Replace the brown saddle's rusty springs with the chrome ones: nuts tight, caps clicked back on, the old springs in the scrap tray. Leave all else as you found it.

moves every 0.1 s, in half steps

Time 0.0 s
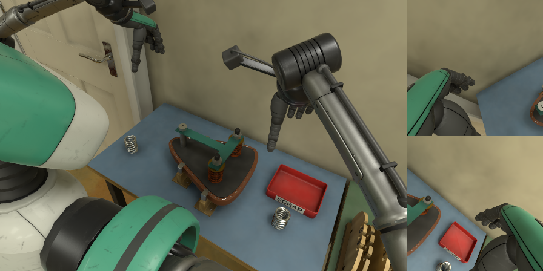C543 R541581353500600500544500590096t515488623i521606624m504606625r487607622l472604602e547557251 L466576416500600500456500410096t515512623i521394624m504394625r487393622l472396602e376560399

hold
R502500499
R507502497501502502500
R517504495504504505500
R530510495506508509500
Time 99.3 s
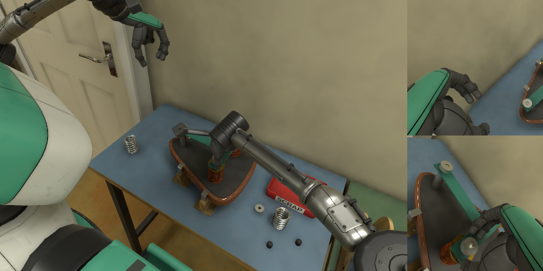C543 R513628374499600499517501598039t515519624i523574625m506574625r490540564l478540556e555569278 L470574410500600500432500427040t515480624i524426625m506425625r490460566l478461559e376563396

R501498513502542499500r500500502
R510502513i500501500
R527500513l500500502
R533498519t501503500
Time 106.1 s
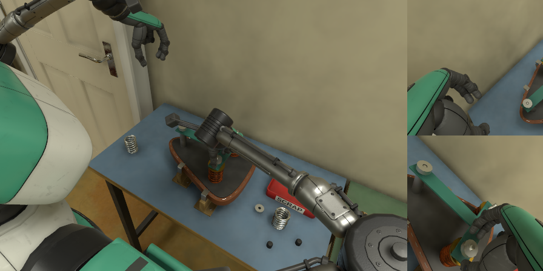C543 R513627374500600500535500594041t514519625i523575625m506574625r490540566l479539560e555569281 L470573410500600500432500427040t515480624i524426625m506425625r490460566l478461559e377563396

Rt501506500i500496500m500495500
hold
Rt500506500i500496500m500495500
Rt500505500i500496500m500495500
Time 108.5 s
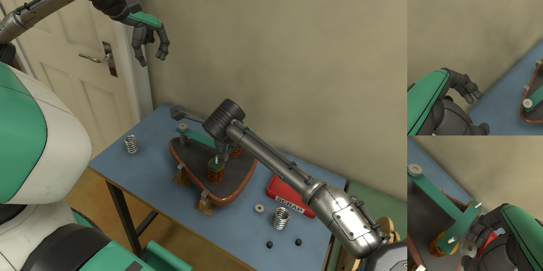C543 R518618367500600500535500594019t516524624i523560626m506557625r491540558l479540553e555567273 L470573410500600500432500427040t515480624i524426625m506425625r490460566l478461559e376563396

R553554432
R551568433r499501499l500501499
R548576436497500499500
R544584442
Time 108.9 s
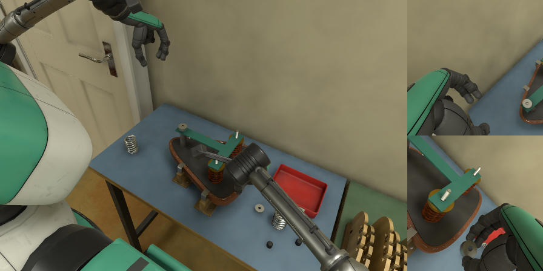C543 R528633354500600500534500594019t515524624i523560625m506558625r490541557l479541552e556579254 L470573410500600500431500427040t515480624i524426625m506425625r490460566l478461559e376563396

R538592449r500502499l500501499
R532598455499498498500
R525598466
R518598476t500513497
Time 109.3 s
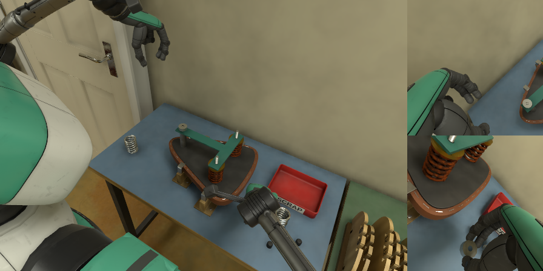C543 R534653346500600500533500594019t515524624i523560625m506558625r490543556l478542551e553587243 L470573410500600500432500427040t515480624i524426625m506425625r490460566l478461559e376563396

R509584486t501515497i499493498m500493497
R504564494t501517496i499492497m500492496
R502542499
R500528500t500514496i499493497
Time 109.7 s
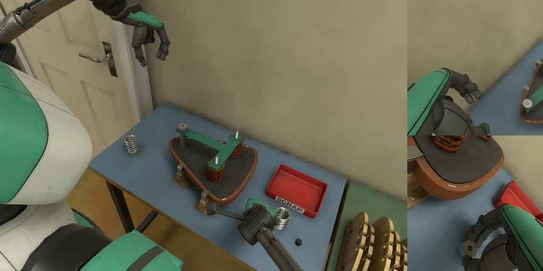C543 R535665345500600500533500594019t515524624i524559625m506557625r490543556l478542551e553589245 L470573410500600500432500427040t515480624i524426625m506425625r490460566l478461559e376563396

R500516500t500512497i499495498m500494497
R498506501
Rt501514497i499494499
R499504498t501516496i499493498m499493497
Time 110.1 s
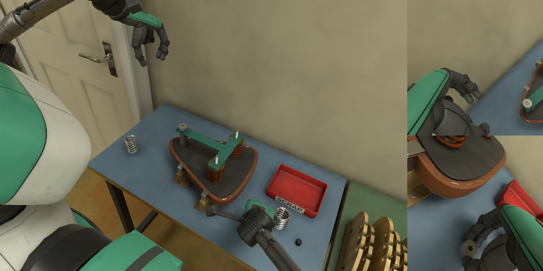C543 R535667345500600500533500594019t515524624i524559625m506557625r490543556l478542551e553589246 L470573410500600500431500427040t515480624i524426625m506425625r490460566l478461559e376563396

Rt501518496m499492497
Rt500509498i499496498m500496498 L504504500
R499502498t500499500i500501500m501500500 L512512497
Ri500501500m501501500 L522532496
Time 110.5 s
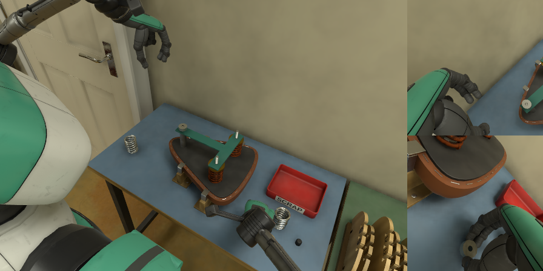C543 R535667345500600500533500594021t514523624i524560625m507557625r490543556l478542551e553589245 L472575410500600500432500427040t515480624i524426625m506425625r490460566l478461559e377563396

R502500499t500498500i500502500m500502500 L531554496
R500490500t500498500i500503500m500503500 L535574497500502500500
R500472500t500497500i500503500m500503500 L537586496
R500446500500506500500t500493500i500512500m500513500r500499504l500499503 L535592495
